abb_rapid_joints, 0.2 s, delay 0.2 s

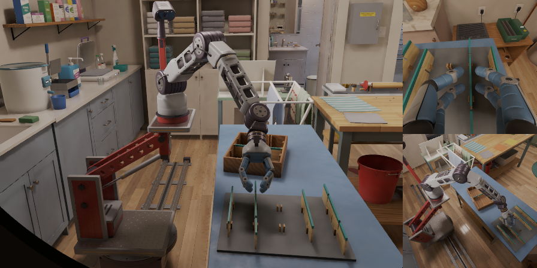R joints 56 56 75 100 -28 16, 623 -755 107, -5 -76 -65, -100 7 -1, 20, tips 18 -18 147, 18 18 146, -18 18 146, -18 -18 147. Torso joints 470. Base. Camera 535 -1729 620, -8 94 -33, 100 7 -2
MoveAbsJ [55.8,56.4,75.4,100.1,-28.2,15.9], vmax, fine, tool0;
g_MoveTo 20.1;
Set_thumb [18.3,-18.2,146.7];
Set_index [18.4,18.0,146.4];
Set_middle [-18.4,18.0,146.2];
Set_ring [-18.4,-17.9,146.6];
Set_torso [470.0];
Set_base [0.0,0.0,0.0];

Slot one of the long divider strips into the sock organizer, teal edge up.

MoveAbsJ [55.7,58.8,75.2,95.8,-28.3,20.5], vmax, fine, tool0;
Set_thumb [18.3,-18.0,146.7];
Set_index [18.4,18.6,146.7];
Set_middle [-18.4,18.8,146.1];
Set_ring [-18.4,-17.8,146.3];
